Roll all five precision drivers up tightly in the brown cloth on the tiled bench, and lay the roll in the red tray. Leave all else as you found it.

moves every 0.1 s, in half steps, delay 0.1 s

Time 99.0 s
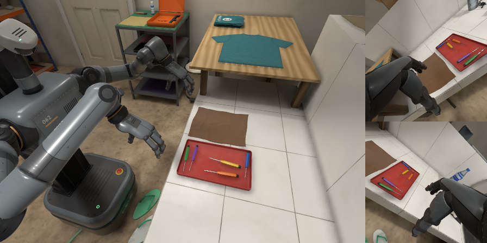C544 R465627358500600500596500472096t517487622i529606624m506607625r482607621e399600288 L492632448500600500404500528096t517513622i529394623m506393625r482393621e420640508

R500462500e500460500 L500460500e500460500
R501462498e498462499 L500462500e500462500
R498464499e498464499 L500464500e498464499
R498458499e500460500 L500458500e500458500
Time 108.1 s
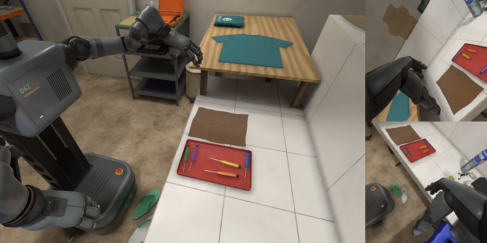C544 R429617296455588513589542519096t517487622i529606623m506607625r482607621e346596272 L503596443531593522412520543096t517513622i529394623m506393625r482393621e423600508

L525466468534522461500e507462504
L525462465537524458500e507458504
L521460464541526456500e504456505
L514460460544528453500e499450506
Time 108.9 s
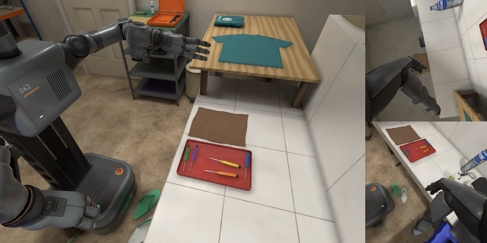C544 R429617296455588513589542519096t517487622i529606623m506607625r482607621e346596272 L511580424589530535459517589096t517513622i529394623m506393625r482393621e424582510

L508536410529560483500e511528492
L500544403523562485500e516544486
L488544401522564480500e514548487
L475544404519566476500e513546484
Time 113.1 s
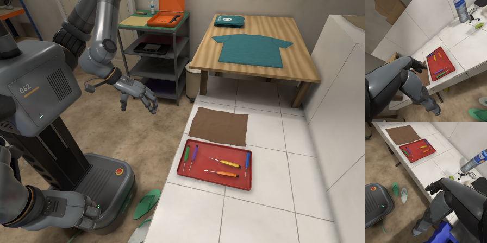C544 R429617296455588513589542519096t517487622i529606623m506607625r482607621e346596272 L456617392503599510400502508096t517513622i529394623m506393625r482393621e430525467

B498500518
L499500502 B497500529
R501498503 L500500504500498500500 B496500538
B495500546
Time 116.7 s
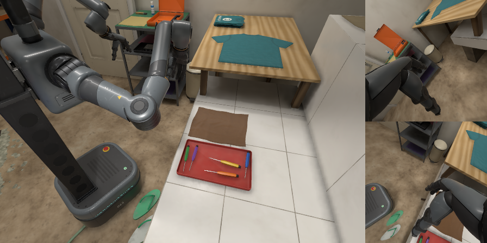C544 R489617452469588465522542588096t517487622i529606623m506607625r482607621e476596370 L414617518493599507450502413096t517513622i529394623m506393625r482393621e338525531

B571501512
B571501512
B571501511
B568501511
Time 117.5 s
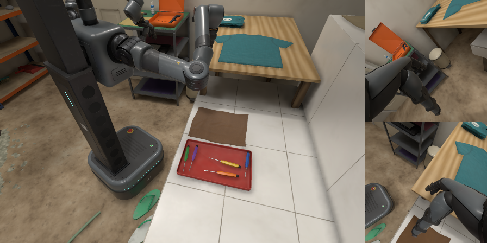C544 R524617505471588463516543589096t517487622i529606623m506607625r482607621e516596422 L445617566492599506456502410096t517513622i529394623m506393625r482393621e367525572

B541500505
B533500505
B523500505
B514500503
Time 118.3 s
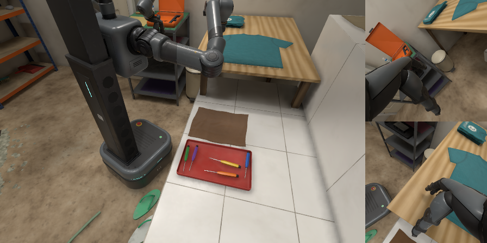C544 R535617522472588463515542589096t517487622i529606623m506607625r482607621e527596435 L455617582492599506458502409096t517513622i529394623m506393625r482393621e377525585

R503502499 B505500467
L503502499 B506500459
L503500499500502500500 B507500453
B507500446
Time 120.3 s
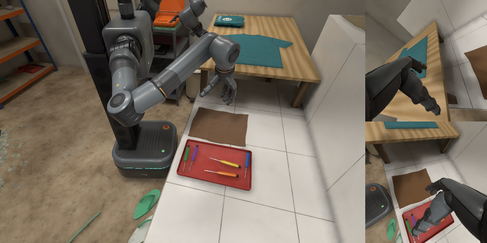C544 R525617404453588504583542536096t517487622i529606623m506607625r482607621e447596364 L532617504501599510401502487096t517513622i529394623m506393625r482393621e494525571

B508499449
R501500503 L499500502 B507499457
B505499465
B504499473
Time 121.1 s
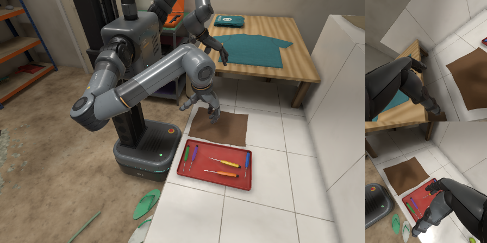C544 R511617386455588513589542519096t517487622i529606623m506607625r482607621e428596361 L537617482503599510400502506096t517513622i529394623m506393625r482393621e510525557

hold
hold
hold
hold
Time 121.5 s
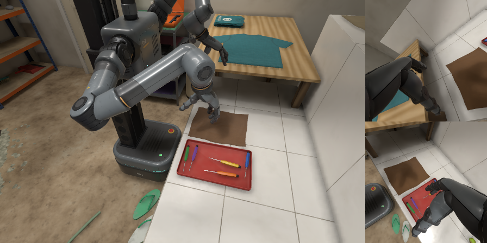C544 R511617386455588512588542520096t517487622i529606623m506607625r482607621e428596361 L537617483503599510400502506096t517513622i529394623m506393625r482393621e509525557

Lr501506501
Lr503532498
Lr505561475
Lr504555454
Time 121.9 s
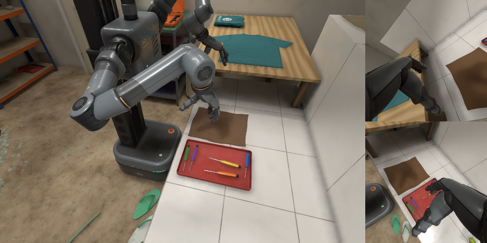C544 R511617386455588512588542520096t517487622i529606623m506607625r482607621e428596361 L536617483503600510400502506096t517513622i529394623m506393625r485429617e509525557

Lr502531450
hold
hold
hold
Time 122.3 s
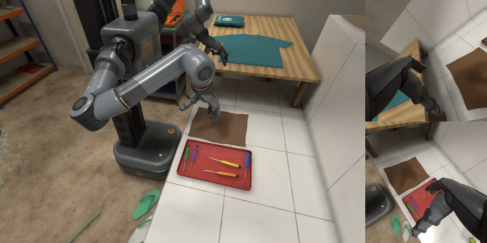C544 R511617386455588512588542520096t517487622i529606623m506607625r482607621e428596361 L536617483503599510400502506096t517513622i529394623m506393625r487460568e509525557

hold
Rr501494501
Rr503467498
Rr505439475
Rr504445454
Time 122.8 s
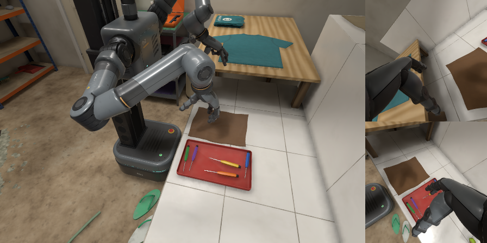C544 R511617386455588512588542520096t517487622i529606623m506607625r485570617e428596361 L536617483503599510400502506096t517513622i529394623m506393625r487460567e509525557

Rr502470451
Rr500492473
hold
Rr500500495
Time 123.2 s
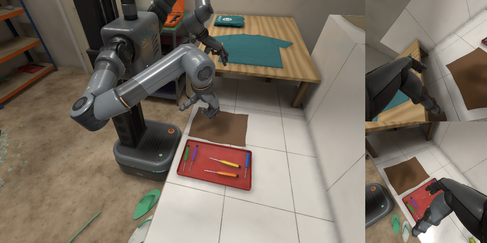C544 R511617386455588512588542520096t517487622i529606623m506607625r487540571e428596361 L536617483503599510400502506096t517513622i529394623m506393625r487460567e509525557

R501516503496502494500t500505501i500496501m500495500 Lt500495501i500504501m500505500
R500548509492510480500t500510502i499490501m500489500 Lt500490502i499510501m500511500
R497580514487516469500t500514502i499489501m500488500 Lt500486502i499511501m500512500
R496600516484518460500t500512501i499488500m500488500 Lt500488501i499512500m500512500
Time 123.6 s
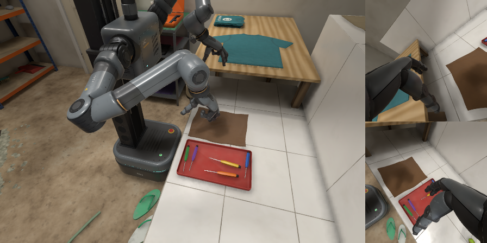C544 R511627388467594510594531512085t517495623i528596625m506597625r487540567e420601363 L537617483503600510400502506085t517505623i528404625m506403625r487460567e509525558

R498608517483520460500i499489500m500488500 Li499511500m500512500
R500612518483522464500i499489500m500488500 Li499511500m500512500
R502612519486522470500t500503498i499488500m500488500 Lt500497498i499512500m500512500
R502614519490524479500t500508499i499488500m500488500 Lt500492499i499510500m500507500
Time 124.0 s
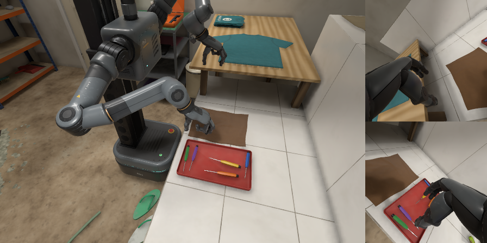C544 R512650391494600502600506495062t517504624i527582625m506583625r487540567e403614372 L536617483503600510400502506062t517496624i527418625m506418625r487460567e509525558

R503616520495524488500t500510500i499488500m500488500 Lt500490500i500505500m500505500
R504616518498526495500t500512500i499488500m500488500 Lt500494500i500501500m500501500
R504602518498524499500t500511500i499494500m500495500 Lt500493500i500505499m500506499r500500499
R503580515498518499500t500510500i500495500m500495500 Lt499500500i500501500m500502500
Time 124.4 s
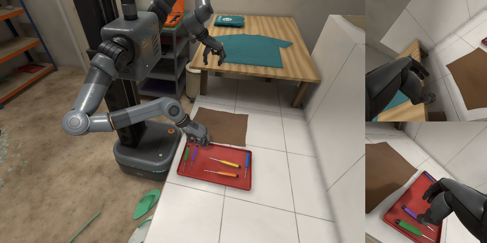C544 R513673395500600501597500476035t517517624i525568625m506569625r487540567e401627381 L537617483503599510400502506047t517487624i526424625m506423624r487460567e509525557

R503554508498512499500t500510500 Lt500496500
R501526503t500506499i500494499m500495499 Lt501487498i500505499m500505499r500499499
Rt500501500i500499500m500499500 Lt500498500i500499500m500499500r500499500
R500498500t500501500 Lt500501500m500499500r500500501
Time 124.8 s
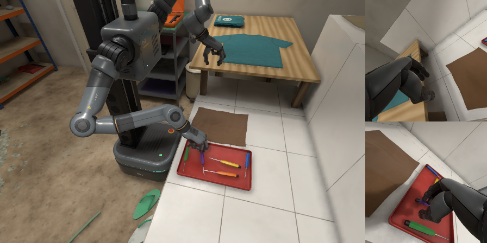C544 R513680396500600500596500471023t517525623i525564624m506565624r487540567e401631385 L536617483503599510400502506035t518478623i526427624m506427624r487459566e509525557

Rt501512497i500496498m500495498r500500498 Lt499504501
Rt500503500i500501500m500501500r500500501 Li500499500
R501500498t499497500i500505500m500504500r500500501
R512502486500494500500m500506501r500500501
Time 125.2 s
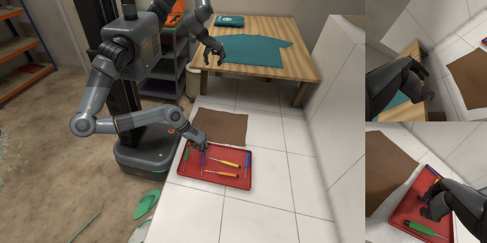C544 R513680396500600500596500471020t517529623i525565624m506566624r487540567e401631385 L536617483503599510400502506042t517482624i526424625m506424624r487460567e509525557

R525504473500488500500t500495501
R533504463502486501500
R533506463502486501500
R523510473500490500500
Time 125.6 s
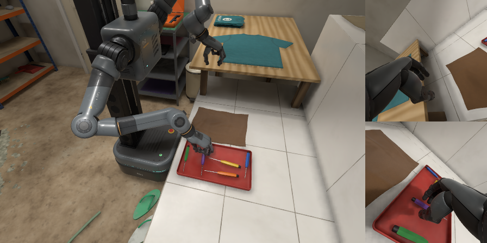C544 R519682389499600500598501481028t517524624i526569624m506569624r487540567e407628380 L537617483503599510400502506042t517482624i526424625m506424624r487460567e509525557

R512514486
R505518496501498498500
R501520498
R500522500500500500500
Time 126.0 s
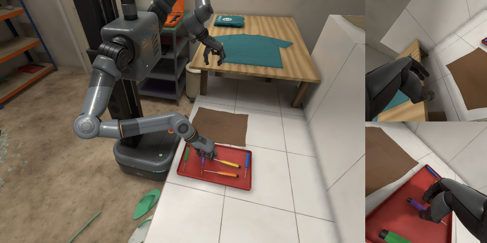C544 R521686388500600501599500483028t517524624i526569624m506569624r487540567e408629380 L536617483503600510400502506042t517482624i526424625m506424624r487460567e509525557

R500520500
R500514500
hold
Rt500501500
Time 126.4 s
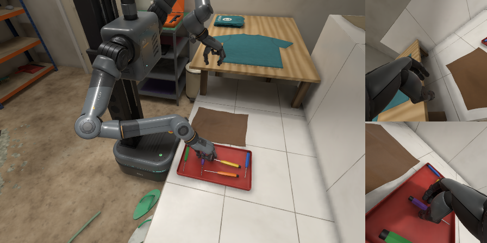C544 R521687388500600500599500483029t517524624i526569624m506569624r487540567e408630380 L536617483503600509400502506042t517482624i526424625m506424624r487460567e509525557

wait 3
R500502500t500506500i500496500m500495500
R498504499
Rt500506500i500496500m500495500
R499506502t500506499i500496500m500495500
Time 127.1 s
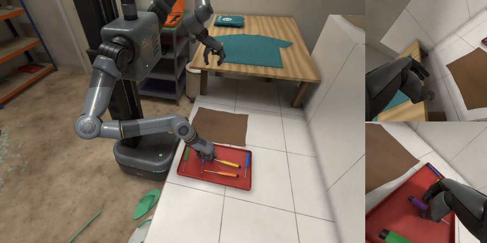C544 R521687388499600501599501483022t517527624i525566624m506565624r487540567e408630380 L536617483503599510400502506042t517482624i526424625m506424624r487460567e509525557

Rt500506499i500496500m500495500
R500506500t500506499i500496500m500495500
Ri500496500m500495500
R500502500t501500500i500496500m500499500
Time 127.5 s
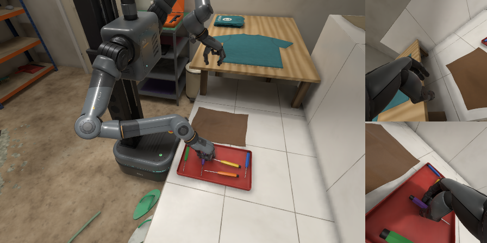C544 R521687388500600500599501483014t516530624i525561624m506560625r487540567e408630380 L536617483503600510400502506042t517482624i526424625m506424624r487460567e509525557

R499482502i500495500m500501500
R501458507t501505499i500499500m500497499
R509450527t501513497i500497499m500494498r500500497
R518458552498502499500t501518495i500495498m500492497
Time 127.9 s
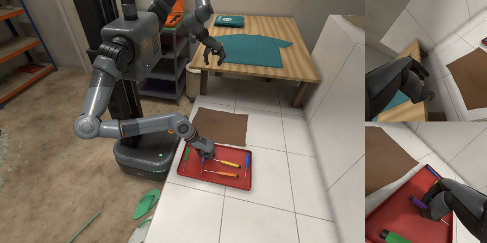C544 R521682389500600501599500483013t517530624i525559625m506558625r487540567e409629379 L537617483503599510400502506042t517482624i526424625m506424624r487460567e509525557

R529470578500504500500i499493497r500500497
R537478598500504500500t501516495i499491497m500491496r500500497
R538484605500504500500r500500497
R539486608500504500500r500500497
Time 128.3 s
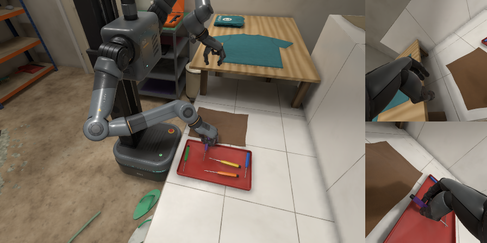C544 R527676406500600500598500480010t517532623i525559625m506558625r487540562e420637384 L537617483503599510400502506042t517482624i526424625m506424624r487460567e509525557

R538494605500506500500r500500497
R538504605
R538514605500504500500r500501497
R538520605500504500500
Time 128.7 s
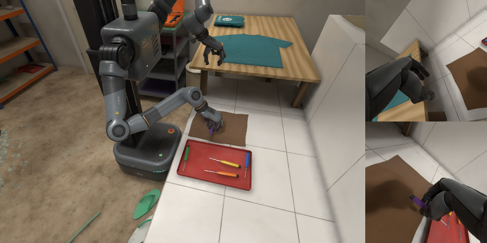C544 R535675429500600500597500477010t517532623i525559625m506558625r487540559e435646395 L537617483503599510400502506042t517482624i526424625m506424624r487460567e509525557

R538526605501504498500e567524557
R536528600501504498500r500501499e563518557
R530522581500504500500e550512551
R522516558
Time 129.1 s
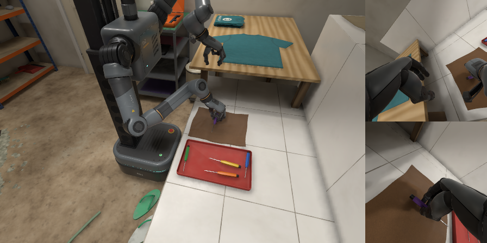C544 R543680451500600500596500474010t517532623i525559625m506558625r487542557e448651407 L537617483503599510400502506042t517482624i526424625m506424624r487460567e509525557

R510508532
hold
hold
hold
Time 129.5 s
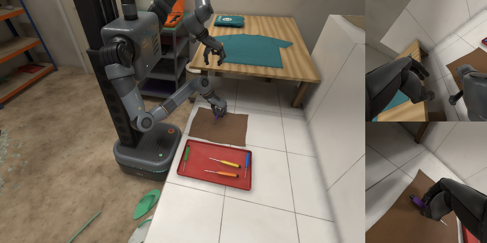C544 R545682457500600500596500473010t517532623i525559625m506558625r487542557e450651410 L537617483503599510400502506042t517482624i526424625m506424624r487460567e509525557

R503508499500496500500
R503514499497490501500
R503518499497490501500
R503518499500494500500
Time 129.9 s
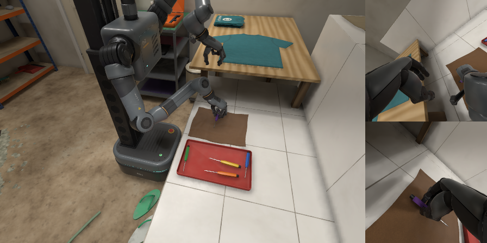C544 R545684457500600498597500477010t517532623i525559625m506558625r487542557e450651409 L537617483503600510400502506042t517482624i526424625m506424624r487460567e509525557

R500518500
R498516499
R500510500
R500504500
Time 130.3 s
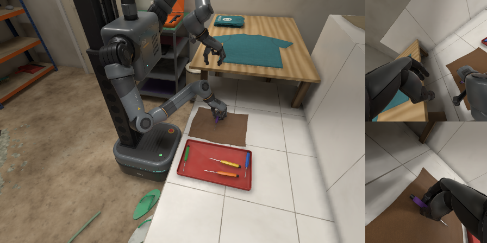C544 R545687457500600499598500479010t517532623i525559625m506558625r487542557e449651409 L536617483503600510400502506042t517482624i526424625m506424624r487460567e509525557

hold
hold
R498502499499500502500t502515496i499493498m500492497
R498496499t501508498i500498499m500498498r500499504
R500480500500498500500t500500499i500503499m500504499r500498508
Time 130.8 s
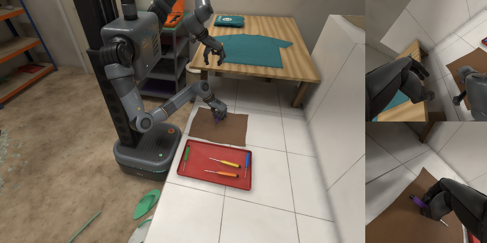C544 R545687457499600498598500479011t517532624i525560625m506558625r487542557e449651409 L536617483503600510400502506042t517482624i526424625m506424624r487460567e509525557

R500462496500496500500t500498500i500504500m500506500r500499507
R502458474500486500500t500497500i500504500m500505500r500500506
R503466450500476500500
R505476424502462501500t500499500i500501500m500501500r500500502e480464420
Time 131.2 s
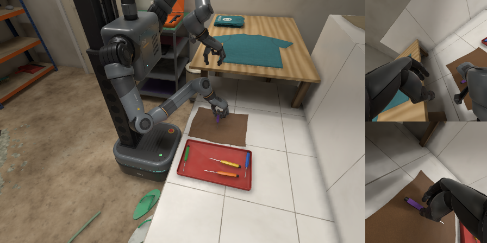C544 R546680451500600498599500489018t517529623i525564625m506564625r487541566e449649403 L536617483503600509400502506042t517482624i526424625m506424624r487460567e509525557

R505480403502450501500
R507480395502446501500
R507480395502446501500
R508484394502446501500
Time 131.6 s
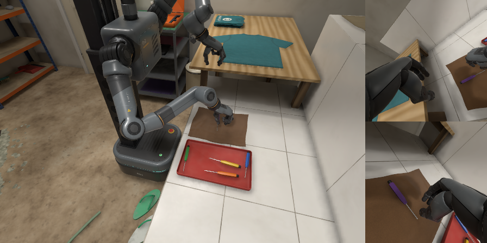C544 R547676430499600499596501527019t517529623i525564625m506565625r487541567e445636383 L536617483503600510400502506042t517482624i526424625m506424624r487460567e509525557

R507488395502446501500
R505496395502448501500
R507502395502448501500
R507508395502446501500
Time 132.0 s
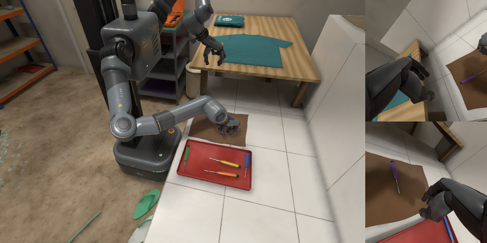C544 R549675407499600499579502562019t517529623i525564625m506565625r487541567e445621372 L536617483503600510400502506042t517482624i526424625m506424624r487460567e509525557

R506510397502446501500
R504514396500446500500
R505514403501448498500
R505512421501456498500
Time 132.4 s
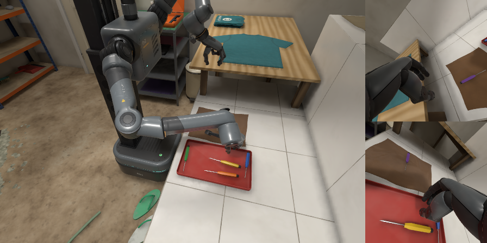C544 R551678383500600500546500589019t517529623i525564625m506564625r487541567e455617372 L536617483503599510400502506042t517482624i526424625m506424624r487460567e509525557

R504508444500468500500
R502504470499482502500
hold
R498500499
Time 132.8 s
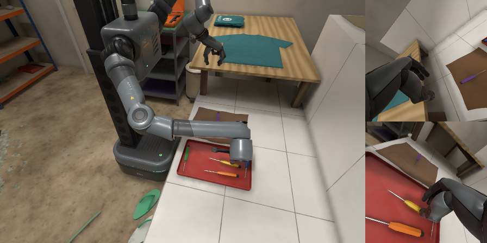C544 R551679378499600500535500594019t517529623i525564625m506564625r487541567e463615374 L537617483503599510400502506042t517482624i526424625m506424624r487460567e509525557

hold
hold
hold
R496508498t500495500i500505500m500505500
R493520496501498498500
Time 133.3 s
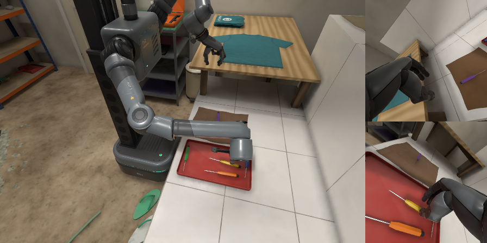C544 R551680377499600500535501594021t517528623i525565625m506565625r487541567e462615374 L537617483503600510400502506042t517482624i526424625m506424624r487460567e509525557

R493528496
R496526498i500501500m500501500
R498524499
R500522500
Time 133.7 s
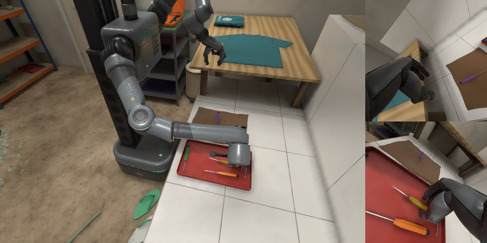C544 R550685377500600500534500594028t517525623i526569625m506569625r487541567e463617376 L537617483503599510400502506042t517482624i526424625m506424624r487460567e509525557

R500518500
R500510500
hold
hold
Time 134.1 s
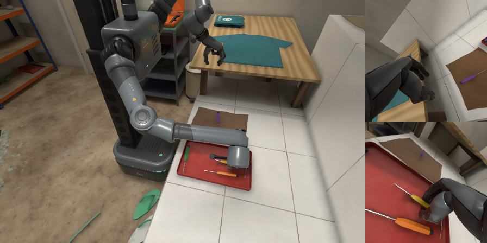C544 R550688377500600500534500594028t517525623i526569625m506569625r487541567e463618376 L536617483503600510400502506042t517482624i526424625m506424624r487460567e509525557

Rt500504500i499494500m500495500
hold
Rt500504500i499494500m500495500
Rt500504500i499494500m500495500
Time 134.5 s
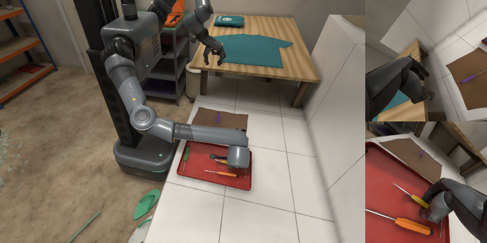C544 R550688377500600500534500594020t517528623i525564625m506564625r487541567e463618376 L536617483503600510400502506042t517482624i526424625m506424624r487460567e509525557

Ri499494500m500495500
Rt500503500i499493499m500495500
Rt500499500i499493499m500495500
Rt500502499i500497499m500499499
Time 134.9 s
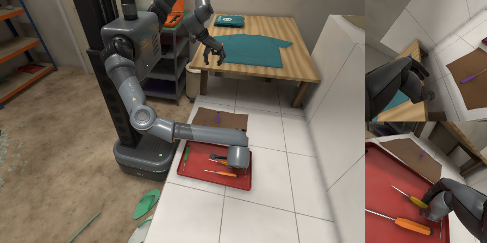C544 R550687377500600500534500594013t517529624i524558625m506559625r487541567e463618376 L536617483503600510400502506042t517482624i526424625m506424624r487460567e509525557

Rt501509497i500496498m500497498r500500498
Rt502516496i500495498m500496498r500500497
Rt502517495i499493497m500494497
Rr500500497
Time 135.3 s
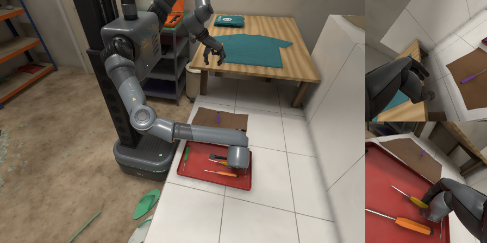C544 R550688377500600500534500594011t517531623i524558625m506559624r487541564e463618376 L536617483503599510400502506042t517482624i526424625m506424624r487460567e509525557

Rt502515496i499492497r500500497
hold
Rr500500497
hold
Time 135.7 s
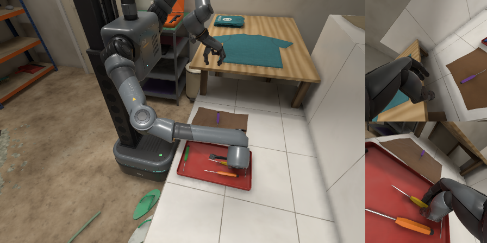C544 R550688377500600500534500594011t517531623i524558625m506559624r487541561e463618376 L536617483503600510400502506042t517482624i526424625m506424624r487460567e509525557

R499488502
R499462502r500501498
R496448512499510497500
R491456531499524493500
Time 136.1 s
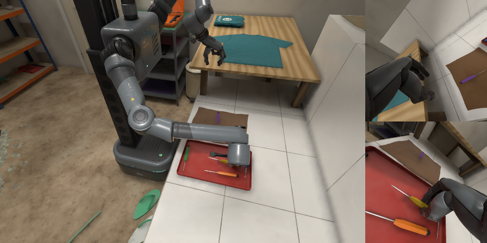C544 R550681378501600500537500593011t517531623i524558625m506559624r487541558e460617374 L537617483503600510400502506042t517482624i526424625m506424624r487460567e509525557

R485468551500538491500r500501498
R482478565501548489500
R481482576502554488500
R478486581503554486500
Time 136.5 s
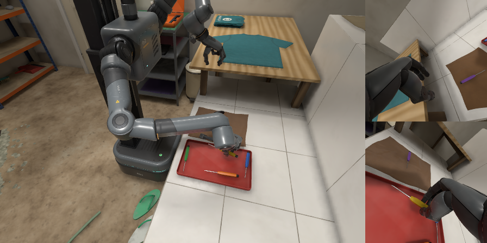C544 R546676390508600498565496576011t517531623i524558625m506559624r486542556e441617369 L537617483503600510400502506042t517482624i526424625m506424624r487460567e509525557

R480488582503554486500
R480494582505554487500e437548526
R480500582506554485500e442584556
R481508580506554483500
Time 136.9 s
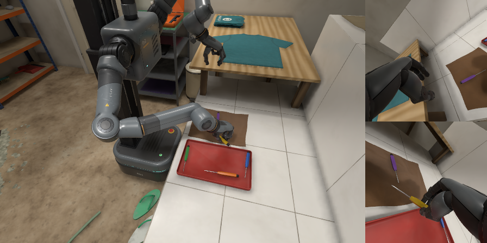C544 R542674408517598496589486544011t517531623i524558625m506559624r486542556e427627374 L537617483503600510400502506042t517482624i526424625m506424624r487460567e509525557

R479514579508556484500
R480522578508556484500
R480526578508556484500
R480528578510556485500
